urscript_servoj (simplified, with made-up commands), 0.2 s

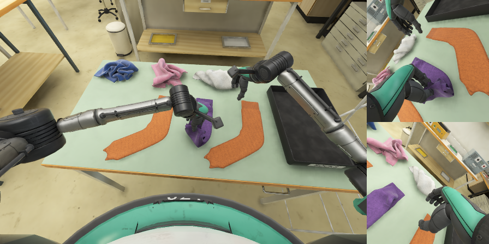R joints 30 41 -31 103 31 -71 30, 535 -218 918, 0 0 -100, 100 7 0, 54, tips 15 12 124, 21 81 126, 4 81 125, -13 82 122, -28 84 109. L joints 55 25 -81 106 37 -71 45, 394 -49 869, -13 9 -99, -80 57 16, 2, tips 15 -35 125, 22 -52 126, 5 -52 126, -13 -48 122, -28 -49 109. Torso joints 328. Base. Head 0 54. Camera 93 0 1371, 54 0 -84, 0 -100 0
right: servoj([0.5165, 0.7123, -0.5484, 1.8063, 0.5398, -1.2468, 0.5244])
right: rq_move(111)
right: set_thumb([0.015, 0.012, 0.124])
right: set_index([0.021, 0.081, 0.126])
right: set_middle([0.004, 0.081, 0.125])
right: set_ring([-0.013, 0.082, 0.122])
right: set_little([-0.028, 0.084, 0.109])
left: servoj([0.9660, 0.4432, -1.4051, 1.8475, 0.6395, -1.2379, 0.7767])
left: rq_move(249)
left: set_thumb([0.015, -0.035, 0.125])
left: set_index([0.022, -0.052, 0.126])
left: set_middle([0.005, -0.052, 0.126])
left: set_ring([-0.013, -0.048, 0.122])
left: set_little([-0.028, -0.049, 0.109])
set_torso([0.328])
set_base([0.000, 0.000, 0.0000])
set_head([0.0001, 0.9493])

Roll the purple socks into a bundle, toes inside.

right: servoj([0.5159, 0.7118, -0.5487, 1.8049, 0.5399, -1.2455, 0.5239])
right: set_index([0.021, 0.082, 0.126])
left: servoj([0.9861, 0.3577, -1.3813, 1.7373, 0.6986, -1.3244, 0.8150])
left: rq_move(255)
left: set_thumb([0.021, -0.078, 0.102])
left: set_index([0.019, -0.030, 0.115])
left: set_middle([0.005, -0.040, 0.119])
left: set_ring([-0.012, -0.047, 0.122])
left: set_little([-0.028, -0.050, 0.109])
set_base([0.000, 0.000, -0.0001])
